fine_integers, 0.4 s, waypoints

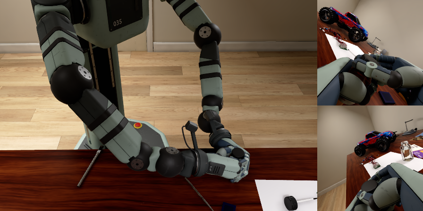R 647 -72 76, -3 95 -31, 100 4 2, 6, tips 16 24 103, 14 48 103, 5 38 48, -8 36 47. L 666 -119 42, 45 -89 -9, -89 -45 0, 0, tips 13 -35 98, 17 -39 102, 4 -35 99, -10 -38 101. Camera 844 -570 659, -54 54 -65, 71 70 -1
64745,-7235,7554,-13976,-14708,-10336,615,1551,2405,10331,1406,4804,10270,521,3755,4822,-840,3574,4673,66607,-11929,4233,16258,-10013,14869,0,1254,-3531,9775,1730,-3949,10173,366,-3523,9908,-957,-3829,10067

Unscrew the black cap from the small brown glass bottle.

64089,-5543,7639,-13268,-15106,-9828,0,1884,6706,7480,2104,1306,7571,527,3778,5245,-835,3497,4730,66426,-12750,4181,16145,-10248,14673,0,1603,-5936,8421,1528,-1777,8767,453,-3320,9772,-893,-3555,9965
